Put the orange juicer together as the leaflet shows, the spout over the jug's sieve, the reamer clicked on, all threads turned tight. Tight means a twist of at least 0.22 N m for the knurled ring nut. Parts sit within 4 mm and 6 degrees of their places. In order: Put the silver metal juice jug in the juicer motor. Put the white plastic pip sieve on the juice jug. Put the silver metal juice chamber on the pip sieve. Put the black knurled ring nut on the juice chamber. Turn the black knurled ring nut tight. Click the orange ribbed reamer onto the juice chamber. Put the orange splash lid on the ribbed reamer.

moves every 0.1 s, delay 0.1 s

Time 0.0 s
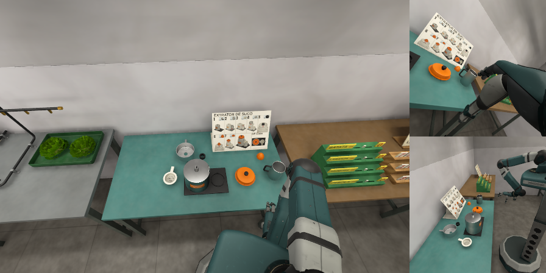C552 R577730308516588545537452580096t515488623i521606624m504606625e585634318 E524552

hold
B495500500
B482500500
B467500500
B460500500
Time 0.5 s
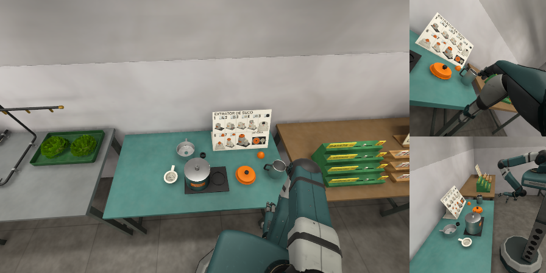C552 R577731308516588545537453580096t515488623i521606624m504606625e585634317 E524552

B463500500
B476500500
B492500503
B500500514
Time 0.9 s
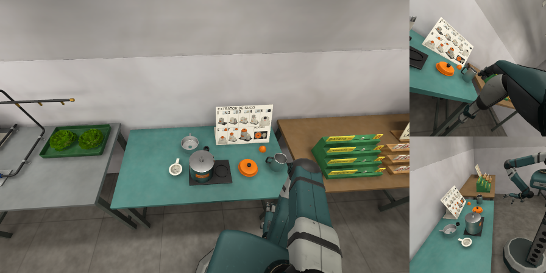C552 R577730309516588545537452580096t515488623i521606624m504606625e586634319 E524552

B501500529
B500500544
R498499498 B500500556
B500500566
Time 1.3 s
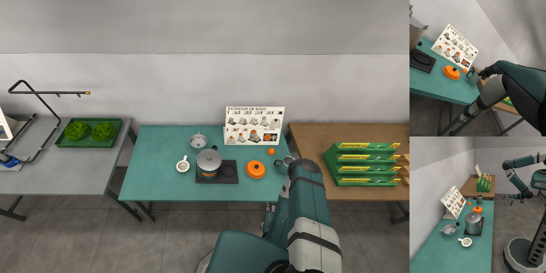C552 R577730309516588545537452580096t515488623i521606624m504606625e585634318 E524552

B501500571
B501500574
R499500500 B500500574
B499500568
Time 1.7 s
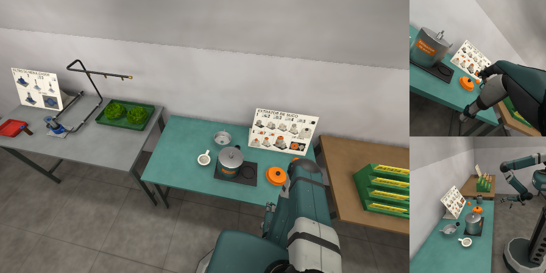C552 R577730308516588545537453580096t515488623i521606624m504606625e585634318 E524552

B500500560
B500500550
R501500500 B500500536
B500500521
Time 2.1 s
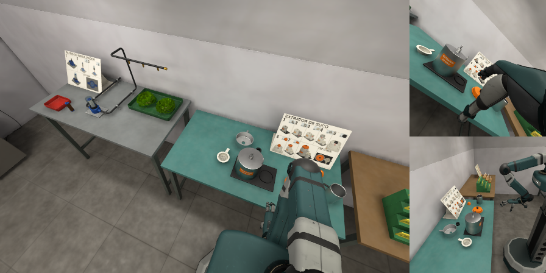C552 R577731308516588545537453580096t515488623i521606624m504606625e585634318 E524552

B502500507
R501500500 B509500500
B521500499
B534500500
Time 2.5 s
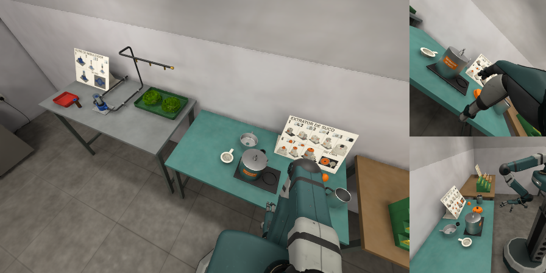C552 R577730309516588545537452580096t515488623i521606624m504606625e586634319 E524552

B546500500
B555500500
B560500501
B564500501
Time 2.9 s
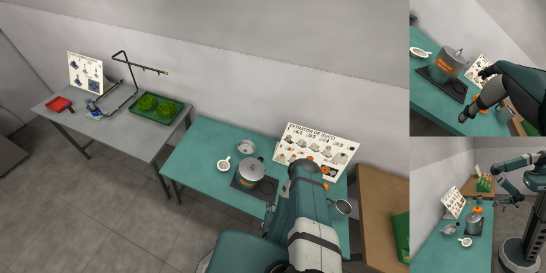C552 R577730308516588545537452580096t515488623i521606624m504606625e585634318 E524552

B565500501
B563500501
B559500501
B553500500
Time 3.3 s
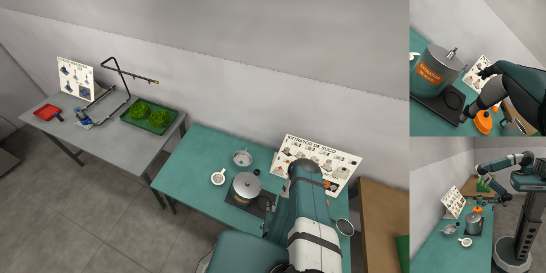C552 R577731308516588545537453580096t515488623i521606624m504606625e585634317 E524552

B543500500
B531500500
R499499498 B519500501
hold
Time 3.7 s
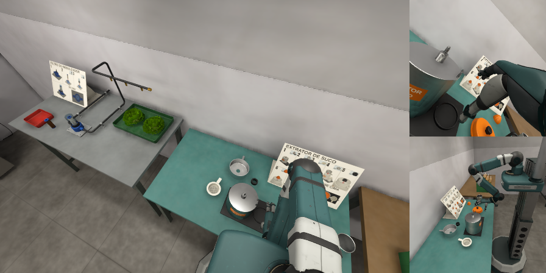C552 R577731308516588545537453580096t515488623i521606624m504606625e585634317 E524552

hold
hold
hold
hold
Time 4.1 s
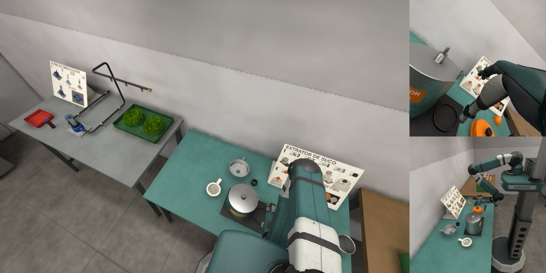C552 R577730308516588545537453580096t515488623i521606624m504606625e585634318 E524552

E496501
E477507
E446516
E412526
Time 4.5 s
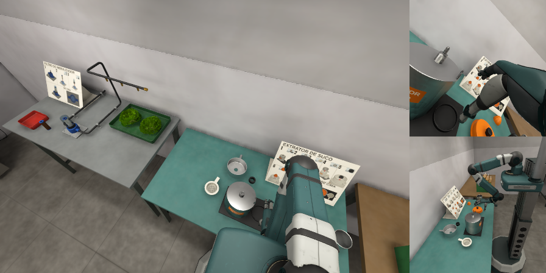C553 R571730314512588546531453583096t515488623i521606624m504606625e578634325 E520553

E390533
E385534
E399530
E431520
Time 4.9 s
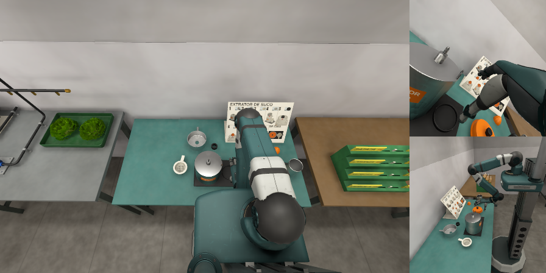C561 R527728339491588547491453588096t515488623i521606624m504606625e529632351 E493561

hold
hold
hold
hold
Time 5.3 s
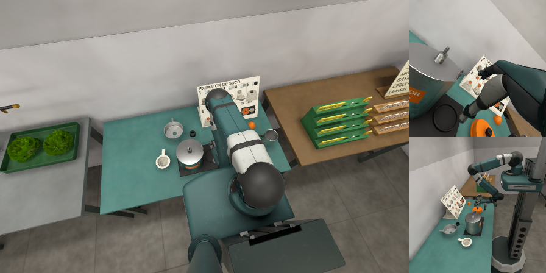C563 R513727342485588545480453586096t515488623i521606624m504606625e514631354 E486563

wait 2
R505497504498504503500t500502501i500498501m500498500
R512494508495509506500t500512501i500488501m500488500
R520490514492515509500t500511501
R526487519490520513500t500513500i500488500m500488500
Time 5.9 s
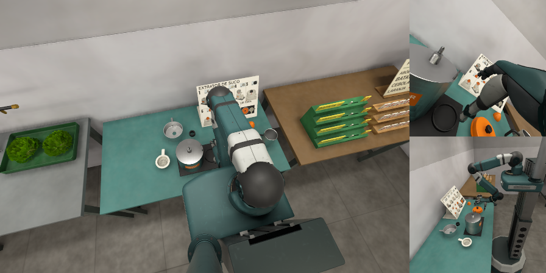C563 R516726344484589542490456589089t515495624i521598626m504600625e520625357 E486563

R532484521489524516500t500511500i500489500m500488500
R535483522488526517500t500513500i500488500m500488500
R536482523489527518500t500507500i500490500m500488500
R537482523490527518500t500505500i500496500m500495500
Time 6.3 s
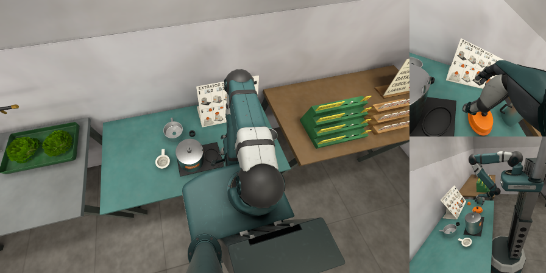C563 R529719352476591535531474591060t515509624i521583626m504585625e538605359 E486563

R538482521491527518500t500499500m500499500
R538482520491527518500t500509499i500494499m500498499
R538481518492528519500t500503500i500498500m500498500
R538481517492528519500t500510499i500493499m500495499
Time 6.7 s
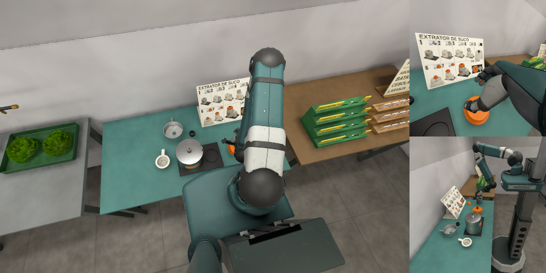C563 R543711361465587535569499572050t515514624i521578625m504580625e552584353 E486563

R538481516493528518500t500499500i500502500m500500501
R538481514493528517500m500501500
R538481512493528517500
R537481511493529517500
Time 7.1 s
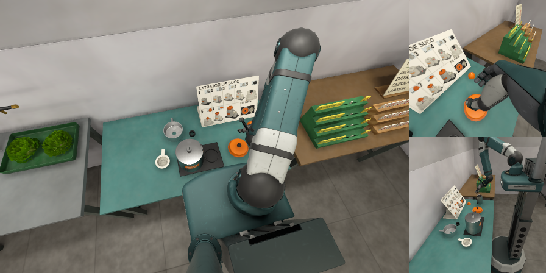C563 R558703368457580543589527537048t515516624i521578625m504579625e560566342 E486563

R536481508494529517500
R536481506494529516500
R536480504493530516500
R535480503493530515500
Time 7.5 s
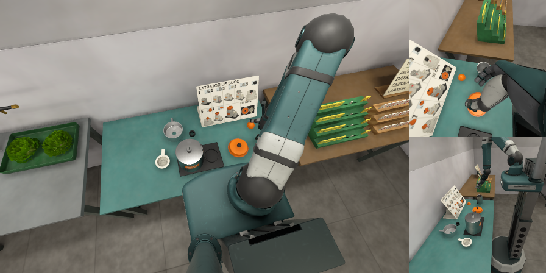C563 R573695372459573555586551495050t515515624i521579625m504580625e564554331 E486563

R534480501494530514500
R533480500493530513500
R532479498493531513500
R532479497493531512500
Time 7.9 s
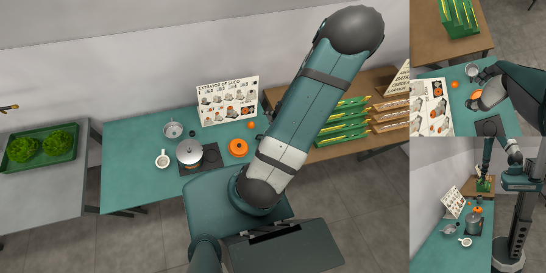C563 R587686373471571564562565456050t515515624i521579625m504580625e565548322 E486563

R531479496492531511500
R530480496492531510500
R528481496492529509500
R524483497492525507500
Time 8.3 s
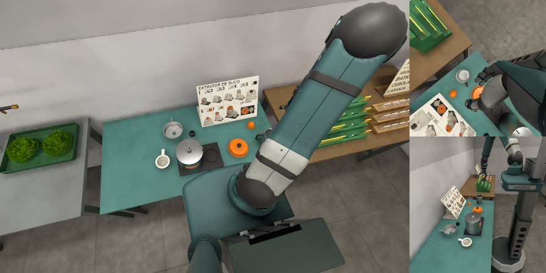C563 R600677372490575565524565428050t515515624i521579625m504580625e567545317 E486563

R518487497494518505500
R511492498496512503500
R505496500498506501500
R502499500
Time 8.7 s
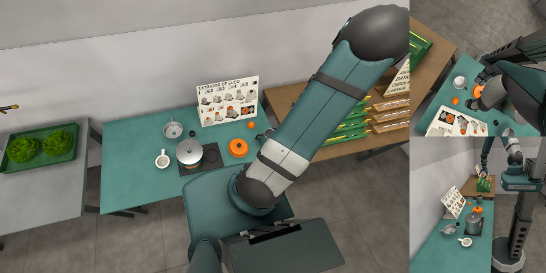C563 R608672370500580560501560420050t515515624i521579625m504580625e569546316 E486563

R500501500500500500500
hold
hold
R500502500
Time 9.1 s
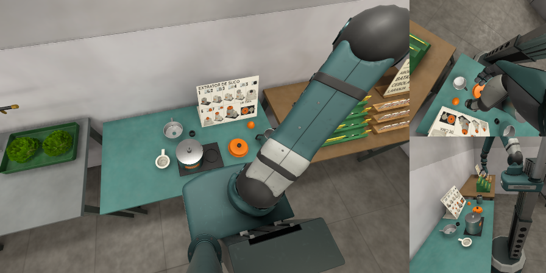C563 R608672370500580560500560420050t515515624i521579625m504580625e569546317 E486563

R500506500e500506500
R500511500e500512499
R500516500e499517499
R500519500e500520500
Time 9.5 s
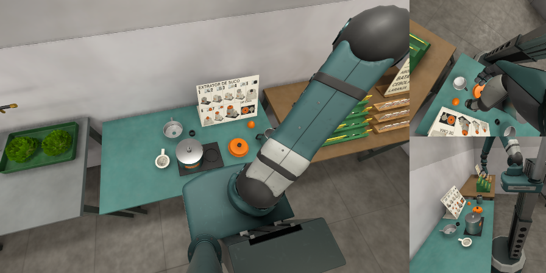C563 R608672370500580560500560420050t515515624i521579625m504580625e569547317 E486563

R500523500e501522501
R500527500e502524503
R500525500e501523502
R500521500e500521500
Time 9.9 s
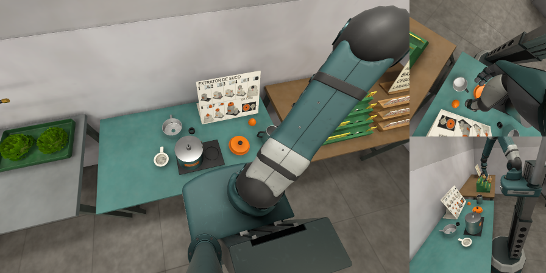C563 R608674370500580560500560420050t515515624i521579625m504580625e569548317 E486563

R500520500e500521500
R500521500e500521500
R500521500e500521500
R500520500e500520500
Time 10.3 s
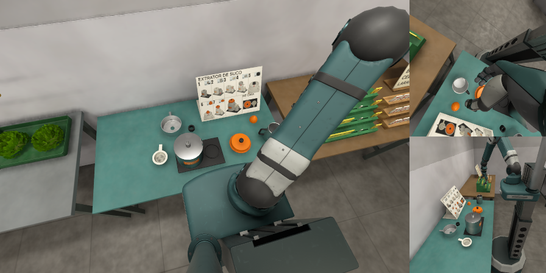C563 R608674370500580560500560420050t515515624i521579625m504580625e570548317 E486563

R500519500e500520500
R500519500e500520500
R500519500e499520499
R500521500e500521500
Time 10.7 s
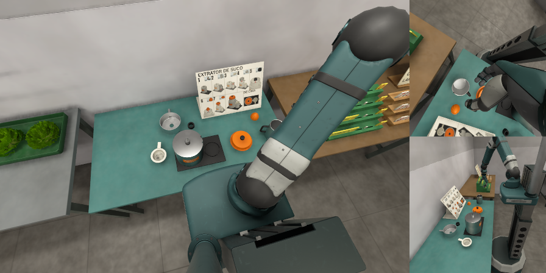C563 R608674370500580560500560420050t515515624i521579625m504580625e569548317 E486563

R500522500e500522501
R500521500e500521500
R500521500e500521500
R500520500e500520500
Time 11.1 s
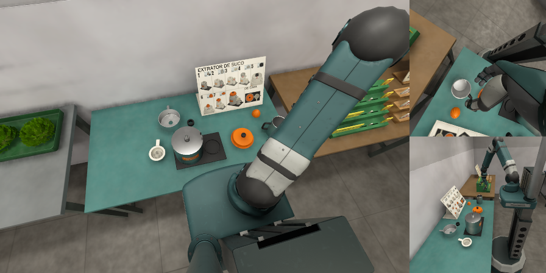C563 R608674370500580560500560420050t515515624i521579625m504580625e569548317 E486563

R500520500e500520500
R500520500e500520500
R500520500e500520500
R500519500e500520500
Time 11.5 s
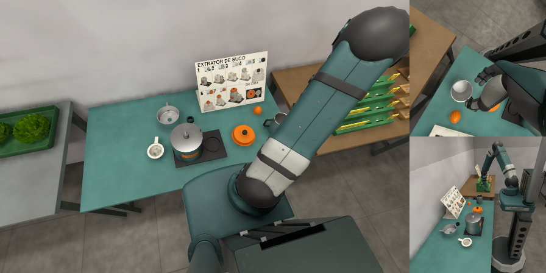C563 R608674370500580560500560420050t515515624i521579625m504580625e570548317 E486563

R500519500e500520500
R500519500e499520499
R500521500e500521500
R500521500e500521500
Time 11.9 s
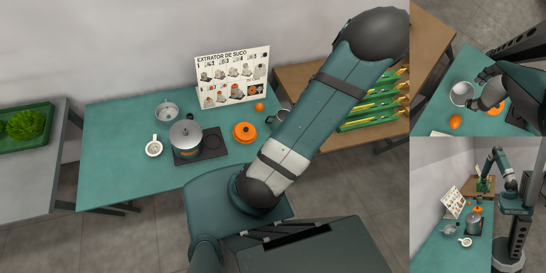C563 R608674371500580560500560420050t515515624i521579625m504580625e569548317 E486563

R500518500e499519499
R500513500e497516497
R499508499e498511498
R499504499
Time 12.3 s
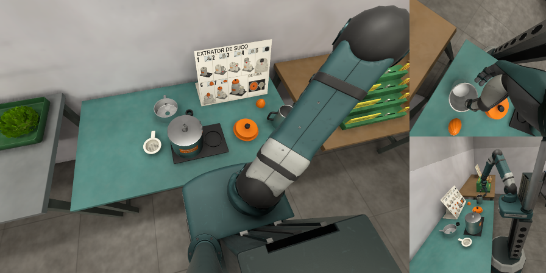C563 R608672371500580560500560420050t515515624i521579625m504580625e569546316 E486563

R500501500
hold
hold
R499509498t500505500i500496500m500496500
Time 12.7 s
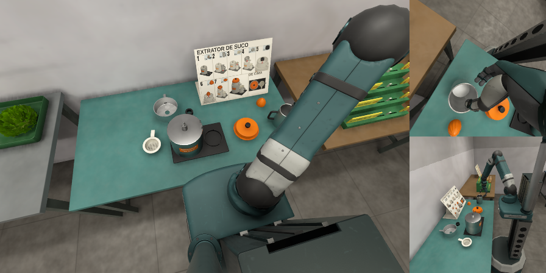C563 R608672370500580560500560420050t515515624i521579625m504580625e569546317 E486563

R498519496500501500500i500495500m500495500
R498527496
R499530498t500504500i500496500m500495500
R499527499i500496500m500495500
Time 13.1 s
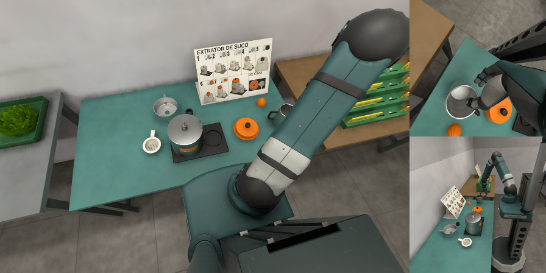C563 R607681369500580560500560420041t515519624i521575625m504575625e572551321 E486563

R500520499t500503500i500496500
R500511499t500503500i500496500m500495500
Rt500503500i500496500m500496500
Rt500503500i500496500m500495500
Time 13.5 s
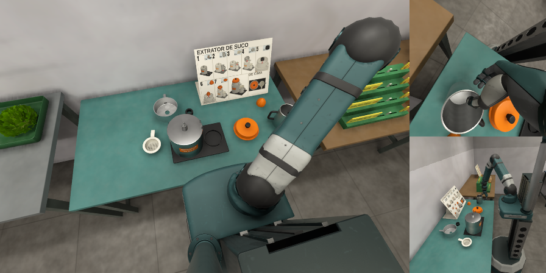C563 R607688369500580560500560420032t515523624i521570625m504569625e574554323 E486563

Rt500503500i500496500m500495500
Rt500503500i500496500m500495500
Rt500504500i500496500m500495500
Rt500498500i500496500m500495500
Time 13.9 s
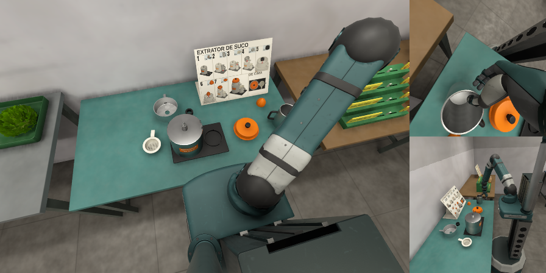C563 R607688369500580560500560420023t516526624i521565625m504563625e574554323 E486563

Ri500496500m500495500
Ri500496500m500495500
Ri500496500m500495500
Ri500496500m500495500
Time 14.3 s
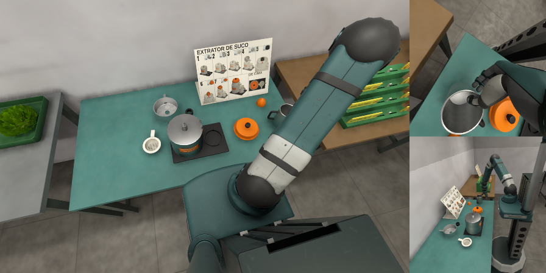C563 R607688369500580560500560420020t515524624i521560625m504557625e574554323 E486563

Ri500496500m500495500
Ri500495500m500500499
Ri500495500m500501500
Ri500495500
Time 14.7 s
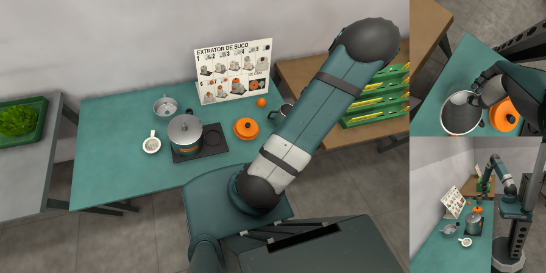C563 R607688369500580560500560420016t515524624i521555625m504554625e574554323 E486563

Rt500504500i500499499m500499500
Rt500508499i500497498m500497499
Rt500508499
Rt500507499i500497499m500497499
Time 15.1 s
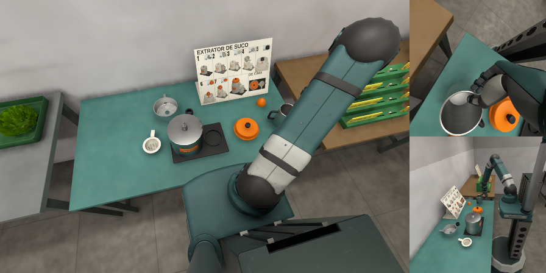C563 R607688369500580560500560420010t515527624i521552624m504553625e574554323 E486563

Rt500507499i499496499m500497499
Rt500507499i499495499m500496499
Rt501508498i499494498m500495498
Rt501510498i500493498m500494498
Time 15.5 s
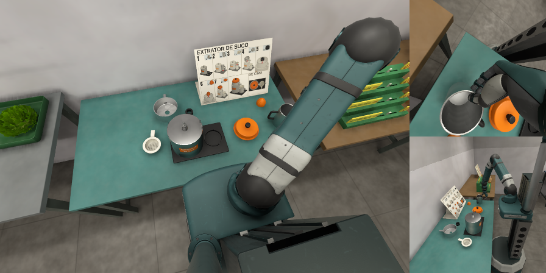C563 R607688369500580560499560420008t515529624i521551625m504553625e574554323 E486563

R500497501t501511497i500493497
R500489501500499500500t501511498i500491497m501494498
R497481502501495499500t501510497i499490496m501495498
R492474503502488499500t501510497i499490496m501495498
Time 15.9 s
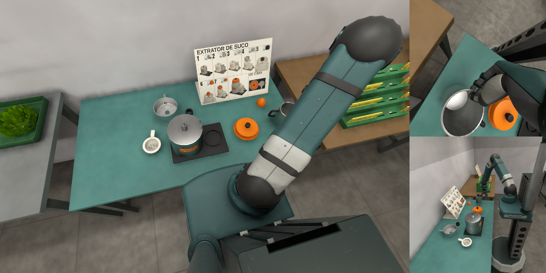C563 R606683369499580560502560420000t515534623i522549624m504549624e572551321 E486563

R486471506502482498500t501512497i498489496m500494498
R479474509502476498500t501513496
R472479511502472498500t501515495i498488495m500494497
R469484512502471497500t502517495i499486494m501494497
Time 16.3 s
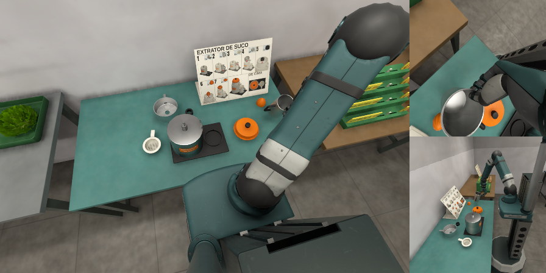C563 R598673373481578559529562427000t515534623i521548625m504547624e565544317 E486563

R468488511503470497500
R468490510502470497500
R467492509502471497500
R467494508502471497500
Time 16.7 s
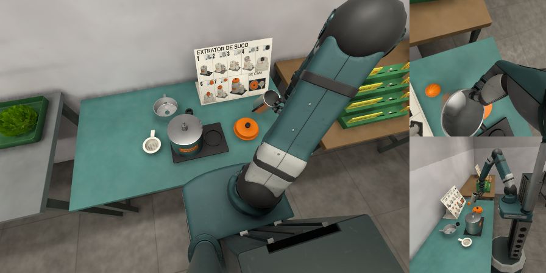C563 R583669377461578548559562449000t515534624i518546624m504546624e558541315 E486563

R466495507502471496500
R466496507503471496500
R466497505502471496500
R466497505502470496500
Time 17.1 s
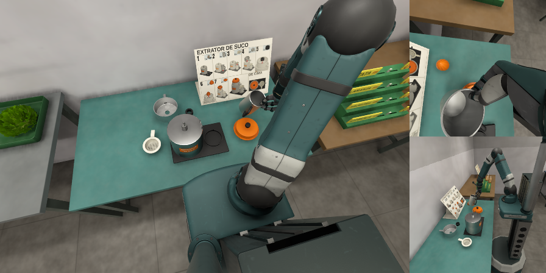C563 R569667378448579531578559481000t515533624i518546624m504546624e552539315 E486563

R465498503502470496500
R465498502502471496500t502518494
R465498502502471496500
R465499501502471495500
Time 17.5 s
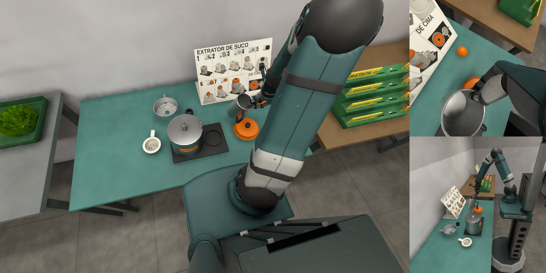C563 R555667378444583508582554519000t515533624i518546624m504546624e547538314 E486563

R465499499502471495500
R466499498502471495500
R466500496502472495500
R466500496503472495500
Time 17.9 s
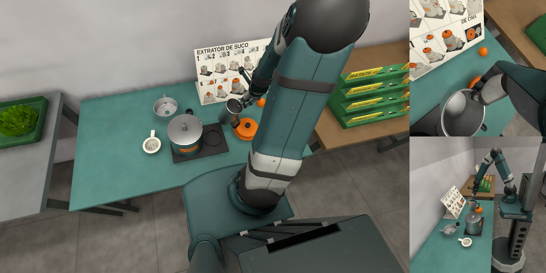C563 R542667377451587488570547554000t515533624i518546624m504546624e542537314 E486563

R466500495503471495500
R466500493502471495500
R466500492502471495500
R467501491503471495500
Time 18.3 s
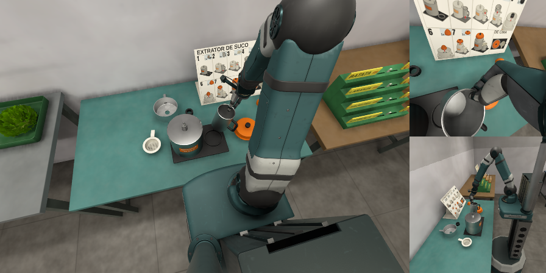C563 R530668373467591474544539581000t515533624i518546624m504546624e537536312 E486563

R468502490503471495500
R468502489503472495500
R469503488503472495500
R471505488504473495500
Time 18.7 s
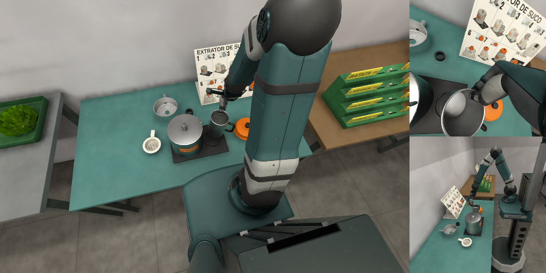C563 R518669369488594469510532594000t515534624i518546624m504546624e531536311 E486563

R475508489504476495500
R481513490502481496500
R486516493501487497500
R492517497t501518493m500496498
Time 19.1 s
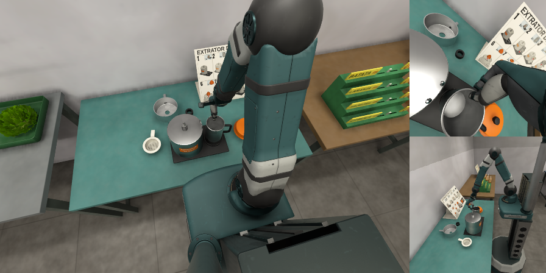C563 R511674365503596471484529594000t515533624i518546624m504546624e527537314 E486563

R497514499
R499507500500500500500
hold
hold
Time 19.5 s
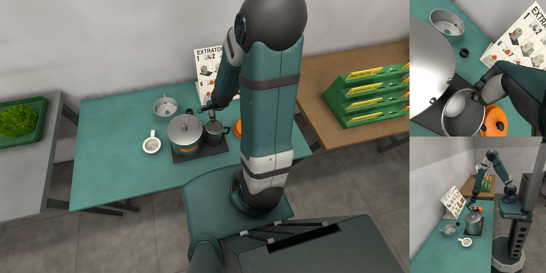C563 R510678365503596472482528594000t514534624i518546624m504546624e526539318 E486563

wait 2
R500499500500499500500
R500500500500498499500
R499500501
R499500501499498499500
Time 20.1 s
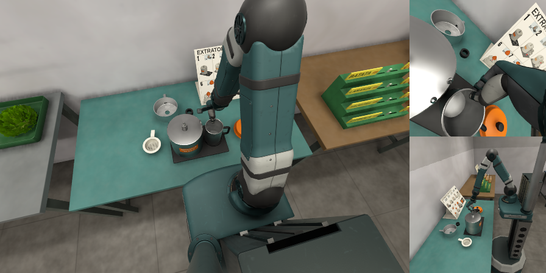C563 R510678365504596472481528594000t514534624i518546624m504546624e526540318 E486563

hold
R500500501500498499500
hold
R499500501500498499500
